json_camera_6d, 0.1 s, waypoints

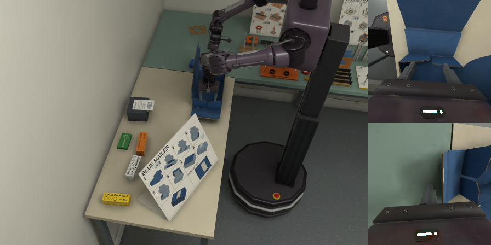R 187 -393 2349, -6 89 46, -14 45 -88, 0. L 134 -136 2065, 2 65 76, -99 -11 12, 71. Base. Camera 2382, 0 -65 -76
{"right": {"position": [0.187, -0.393, 2.349], "rotation": [0.988, 0.117, -0.098, -0.141, 0.448, -0.883], "gripper": 0.000}, "left": {"position": [0.134, -0.136, 2.065], "rotation": [-0.165, 0.749, -0.641, -0.986, -0.114, 0.120], "gripper": 0.071}, "base": [0.000, 0.000, 0.000]}

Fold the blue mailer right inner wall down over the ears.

{"right": {"position": [0.176, -0.390, 2.283], "rotation": [0.986, 0.125, -0.106, -0.152, 0.452, -0.879], "gripper": 0.000}, "left": {"position": [0.133, -0.126, 2.071], "rotation": [-0.163, 0.749, -0.642, -0.986, -0.106, 0.126], "gripper": 0.073}, "base": [0.000, 0.001, 0.000]}
